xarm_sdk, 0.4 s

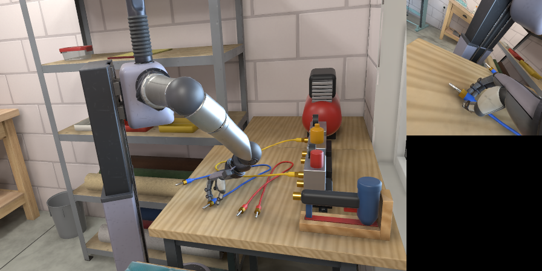R 199 -277 14, -25 -10 -96, -54 84 5, 14, tips 12 25 104, 20 51 105, 5 52 105, -8 34 55. Base. Camera 40 -1217 558, 14 93 -33, 98 -18 -10
arm.set_servo_cartesian([199.3, -277.1, 13.8, 177.2, -15.2, -146.8])
arm.set_gripper_position(152)
arm.move_thumb(12.5, 24.7, 104.5)
arm.move_index(19.9, 51.5, 105.3)
arm.move_middle(5.4, 51.9, 105.1)
arm.move_ring(-8.3, 33.8, 55.3)
base.move(0.0, 0.0, 0.0)

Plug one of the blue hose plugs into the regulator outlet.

arm.set_servo_cartesian([199.6, -277.7, 46.9, 177.4, -15.2, -146.8])
arm.set_gripper_position(0)
arm.move_thumb(13.5, 39.9, 99.9)
arm.move_index(18.9, 43.5, 103.0)
arm.move_middle(5.1, 45.7, 102.5)
arm.move_ring(-8.3, 33.8, 52.3)
